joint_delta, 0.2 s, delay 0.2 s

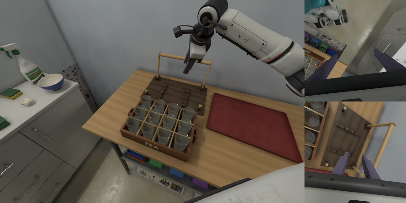R joints 82 51 -64 91 -116 94 -30, 603 -337 224, 43 -12 -90, 80 -40 44, 46. L joints -5 124 28 115 -51 92 -144, 337 330 322, 0 0 -100, 0 100 0, 128. Torso joints 372. Base. Head -17 46. Camera 147 -24 522, 67 -21 -72, -30 -96 0

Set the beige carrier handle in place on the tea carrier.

R535420483317399430491500 L500500500499500500500500 B500500500 E501500
